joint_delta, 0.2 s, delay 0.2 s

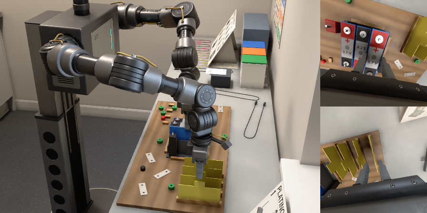R joints 102 31 -127 75 -63 18 -51, 612 -349 157, 0 0 -100, 10 -100 0, 28. L joints 101 -10 -116 81 -63 14 8, 503 -45 156, 1 0 -100, 10 -100 0, 40. Torso joints 774. Base. Camera 798 -1446 1009, -25 84 -48, 96 28 -1

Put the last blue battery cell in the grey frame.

R500501500503501498502500 L473495485486512483493490 T501 B500500500
